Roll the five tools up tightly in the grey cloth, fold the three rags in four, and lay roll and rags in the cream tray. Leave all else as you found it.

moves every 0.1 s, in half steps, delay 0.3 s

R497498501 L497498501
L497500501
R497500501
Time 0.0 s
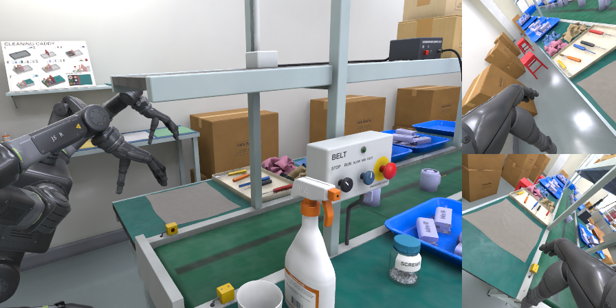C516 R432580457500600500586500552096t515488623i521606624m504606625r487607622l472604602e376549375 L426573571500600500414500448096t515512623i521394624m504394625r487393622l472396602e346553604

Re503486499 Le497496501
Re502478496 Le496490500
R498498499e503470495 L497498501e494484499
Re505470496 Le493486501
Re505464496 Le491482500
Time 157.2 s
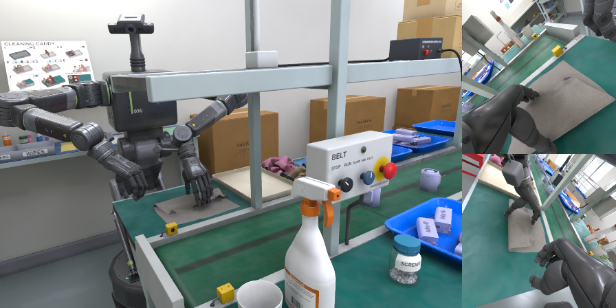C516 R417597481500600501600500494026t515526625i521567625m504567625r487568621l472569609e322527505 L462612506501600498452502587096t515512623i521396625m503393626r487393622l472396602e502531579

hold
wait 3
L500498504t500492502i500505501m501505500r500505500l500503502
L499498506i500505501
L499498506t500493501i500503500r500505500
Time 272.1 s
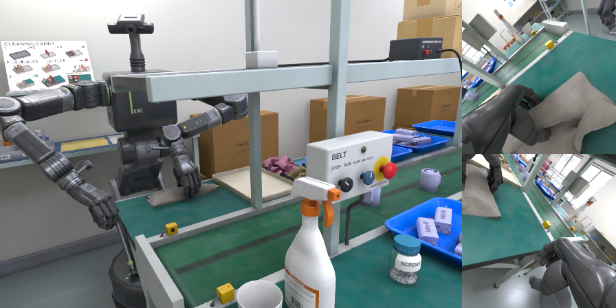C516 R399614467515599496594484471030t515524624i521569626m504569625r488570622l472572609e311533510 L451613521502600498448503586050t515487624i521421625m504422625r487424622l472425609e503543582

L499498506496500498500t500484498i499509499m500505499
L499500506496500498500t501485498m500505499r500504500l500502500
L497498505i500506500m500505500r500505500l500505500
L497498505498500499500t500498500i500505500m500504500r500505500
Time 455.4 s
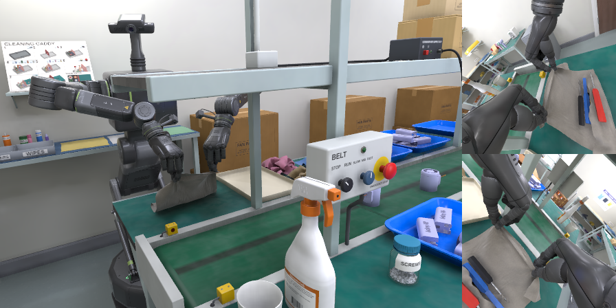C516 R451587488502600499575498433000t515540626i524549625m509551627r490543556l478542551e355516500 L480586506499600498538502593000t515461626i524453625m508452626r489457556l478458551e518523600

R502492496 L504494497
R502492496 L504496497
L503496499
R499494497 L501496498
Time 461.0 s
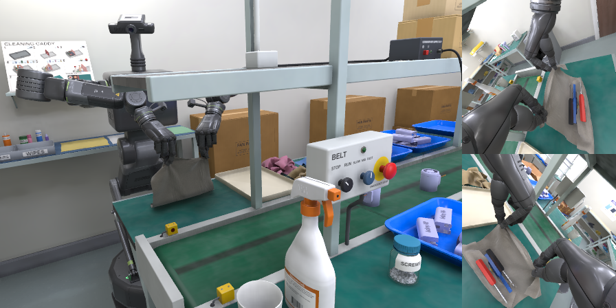C516 R443576501502600499583498444000t515540626i524549625m509551627r490543556l478542551e345510501 L472576519499600496535504594000t515461625i524453625m508452626r489457556l478458551e522516610

R485500521500492500500 L488500523497504501500
R486498522500492500500 L488498523497504501500
R487498520500492500500 L488500523497504501500
R486500522500492500500 L488500523497506501500
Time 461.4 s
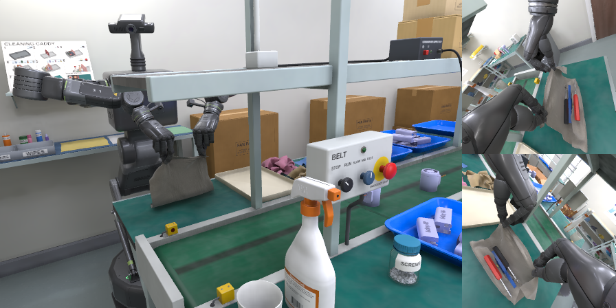C516 R440576505502600499586498448000t515540626i524549625m509551627r490543556l478542551e343510501 L470576524498600494538506592000t515461625i524453625m508452626r489457556l478458551e524516613

R486500522500492500500 L488500523
R486502522500492500500 L486502522497504501500
R486502520500492500500 L486502522497504501500
R485504521500492500500 L488504523497506501500
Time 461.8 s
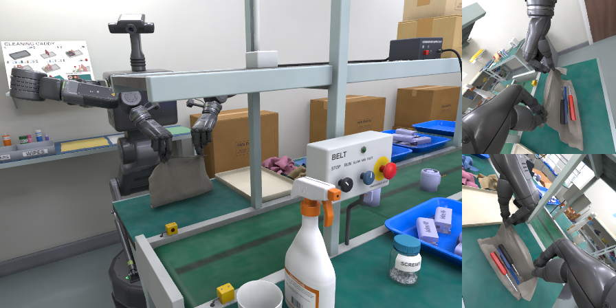C516 R438577510502600499588498453000t515540626i524549625m509551627r490543556l478542551e341510501 L467577528497600492541508591000t515461625i524453625m508451626r489457556l478458551e525517616

R486506522500494500500 L488504523
R486506522500494500500 L488506523499504502500
R487506520502492501500e495500502 L488508523499504502500
R487506520502492501500e493496501 L489508521497504501500e502502510
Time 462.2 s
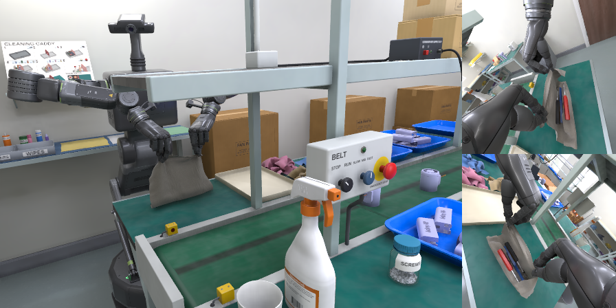C516 R435578514502600499591498458000t515540626i524549625m509551627r490543556l478542551e338511502 L465578532496599491543510590000t515461625i524453625m508451626r489457556l478458551e525518618

R487508520500492500500 L489508521497504501500
R487508520498492499500 L489506521497506501500
R486510520500490500500 L489508521496506503500
R486510520500490500500 L489510521496506503500
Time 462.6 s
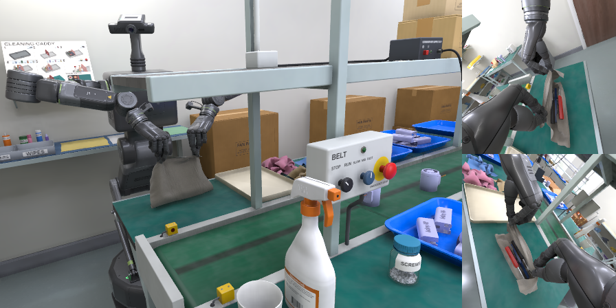C516 R433579517502600500593498462000t515540626i524549625m509551627r490543556l478542551e337511502 L462579536495599489546512588000t515461625i524453625m508451626r489457556l478458551e526519621

R488510519500490500500 L490512520496506503500
R489508517500492500500 L492510516497506501500
R492506512500494500500 L494506512
L495502509498502499500
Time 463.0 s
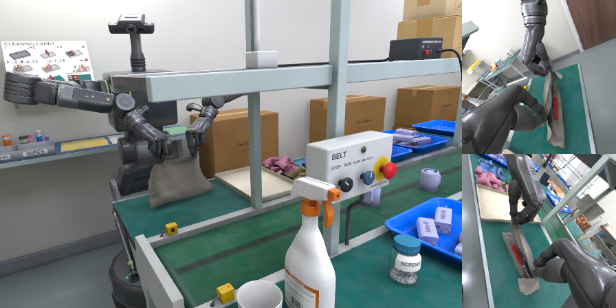C516 R431581521502600499595498468000t515540626i524549625m509551627r490543556l478542551e335513502 L460581539492599487549515586000t515461625i524453625m508451626r489457556l478458551e527521624

hold
hold
L500498500
hold
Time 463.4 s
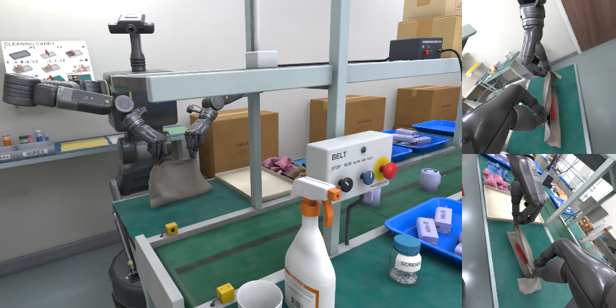C516 R430583522502600500596498471000t515540626i524549625m509551627r490543556l478542551e334513502 L459583541492599486551516585000t515461625i524453625m508451626r489457556l478458551e527522625

R496500503500498500500 L499500502
R495504506 L496504507499502502500
R492510512500498500500 L494510512497504501500
R490516515500498500500 L494516517496506503500
R489520517498496499500 L492520521496508503500
R489520517499496497500 L490522520496508503500
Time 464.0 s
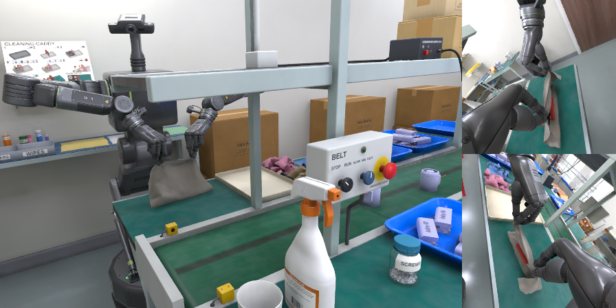C516 R430583523502600500596498472000t515540626i524549625m509551627r490543556l478542551e334514502 L459583542491599486551517584000t515461625i524453625m508451626r489457556l478458551e527523625

R489520517 L490522520495508502500
R490522515500498500500 L491524518495506502500
R491524513500496500500 L491524518496506503500
R491524513 L494526517496508503500
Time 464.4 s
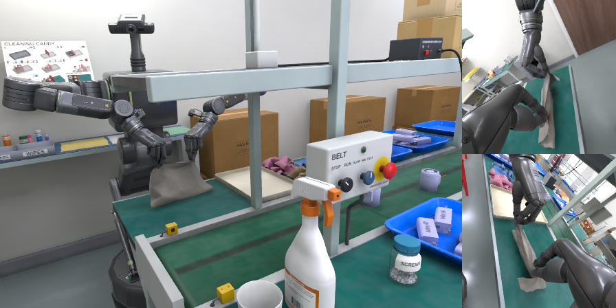C516 R428587526503600500596497474000t515540626i524549625m509551627r490543556l478542551e333518502 L457588545489598484555520581000t515461625i524453625m508451627r489457556l478458551e528526628

R492526512e503514499 L495526515495508504500
R492526512500498500500 L495526515495506504500
R492526512 L494526512496506503500
R493526510500498500500 L496528512495508502500
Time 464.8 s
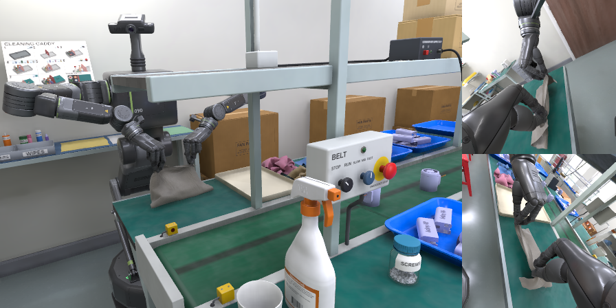C516 R426592529504600500597497475000t515540626i524549625m509551627r490543556l478542551e333522501 L455593548486597481559523578000t515461625i524453625m508451627r489457556l478458551e528530630

R494528508 L495530509496508503500
R495528506500498500500 L498528508496506503500
R495528504 L497528505496506503500
R498528504498498499500 L499530506495506504500
